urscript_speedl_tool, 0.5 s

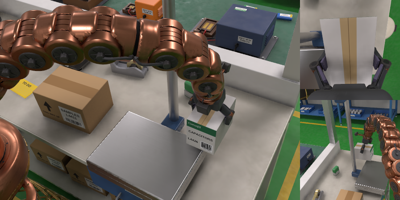R 117 732 650, 13 96 25, 85 2 -52, 88. Camera 919, -6 71 70, 100 8 0

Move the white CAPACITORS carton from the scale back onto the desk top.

speedl(in_tool([0.106, 0.096, 0.069, 0.00, 0.00, 0.00]), a=5)
rq_move(46)
